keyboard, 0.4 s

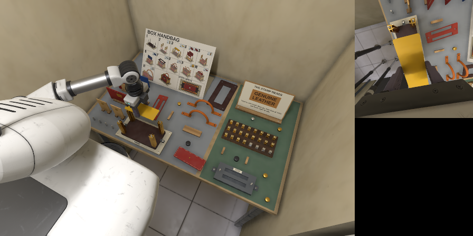R -192 771 555, 1 100 1, 45 -1 89, 57. Base. Camera 1007, -4 84 54, 100 4 0

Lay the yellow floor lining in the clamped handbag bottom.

> a24 f84 x5
